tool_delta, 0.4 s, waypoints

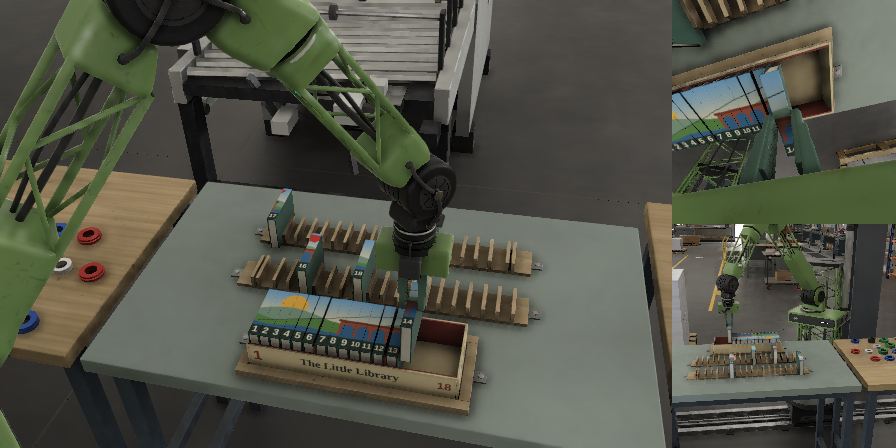R 80 795 804, -2 100 -6, 97 0 -26, 18. Base. Camera 933, -3 61 79, 100 6 0

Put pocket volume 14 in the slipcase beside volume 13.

R501498525499504500491 B500500500
